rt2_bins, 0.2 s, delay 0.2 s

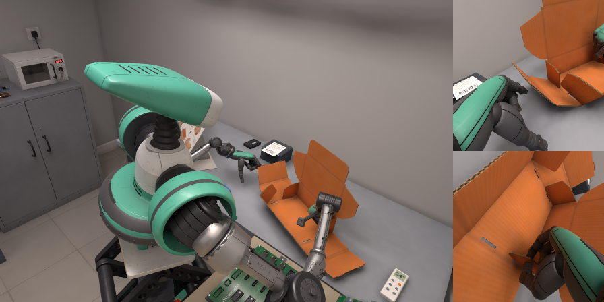R 566 -147 37, 41 -26 -88, 15 96 -22, 0, tips 19 37 106, 19 52 107, 6 45 62, -10 43 56, -22 42 51. L 468 200 61, 20 -50 -84, -94 15 -31, 63, tips 15 7 124, 15 -99 126, 6 -44 74, -10 -40 66, -21 -39 59. Base. Camera -129 -663 843, 39 75 -54, 90 -44 5

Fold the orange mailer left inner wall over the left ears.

0 128 128 128 128 128 128 255 128 128 128 128 128 128 128 128 128 128 128 128 128 128 128 127 127 129 128 128 128 87 128 128 128 128 128 128 128 128 128 128 128 128 128 128 128 128 128 128
